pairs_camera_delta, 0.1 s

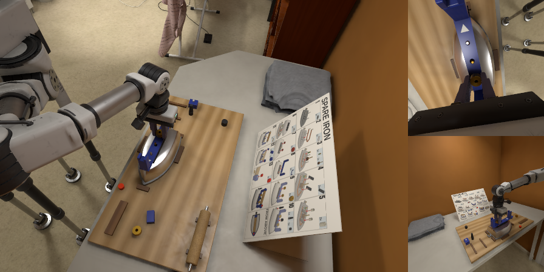R -143 -10 790, -8 59 80, -96 -25 9, 22. Base. Camera 752, 7 -59 -80

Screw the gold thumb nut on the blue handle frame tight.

position x=+1 y=-2 z=-1 grip=+15 | base forward=+0 left=+0 turn_left=+0.0
